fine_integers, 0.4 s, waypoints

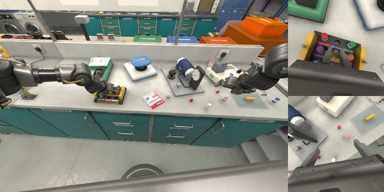R 486 -521 175, 52 -32 -79, -52 -85 0, 110. L 655 187 69, 62 -8 -78, -13 -99 0, 26. Base. Camera 129 -7 578, 65 -6 -76, -10 -100 0
48647,-52127,17466,27152,-7592,9173,11000,65499,18739,6905,29161,-1876,10301,2560,0,0,0

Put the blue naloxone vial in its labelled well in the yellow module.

48036,-62910,16273,26143,-9154,9162,5434,64163,23118,13341,29521,-601,10305,2559,-1,0,-14
